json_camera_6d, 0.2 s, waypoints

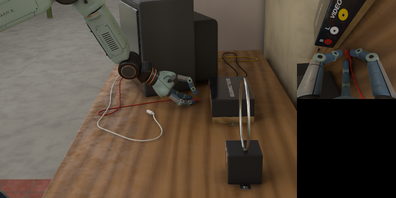R 152 -6 1548, 86 43 28, -50 83 24, 25, tips 0 -21 147, 18 8 146, -19 8 146. Base. Camera 569, -6 -93 -35
{"arm": {"position": [0.152, -0.006, 1.548], "rotation": [0.125, 0.347, -0.929, -0.497, 0.833, 0.244], "gripper": 0.025, "thumb": [0.000, -0.021, 0.147], "index": [0.018, 0.008, 0.146], "middle": [-0.019, 0.008, 0.146]}, "base": [0.000, 0.000, 0.000]}

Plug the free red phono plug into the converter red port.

{"arm": {"position": [0.152, -0.002, 1.549], "rotation": [0.130, 0.351, -0.927, -0.503, 0.829, 0.244], "gripper": 0.016, "thumb": [0.000, -0.016, 0.145], "index": [0.011, 0.007, 0.144], "middle": [-0.012, 0.007, 0.144]}, "base": [0.000, 0.000, 0.000]}
